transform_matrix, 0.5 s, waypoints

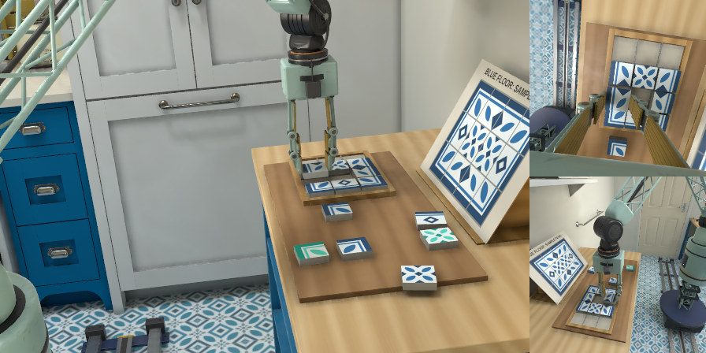R 651 636 79, 0 0 -100, 100 -1 0, 57. Camera 420 -867 667, 7 92 -38, 99 -11 -8
matrix: 0.009 1.000 -0.002 0.651 1.000 -0.009 -0.002 0.636 -0.002 -0.001 -1.000 0.079; gripper: 0.057

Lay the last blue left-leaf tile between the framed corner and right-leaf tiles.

matrix: 0.010 1.000 -0.002 0.651 1.000 -0.010 -0.001 0.636 -0.002 -0.002 -1.000 0.072; gripper: 0.053
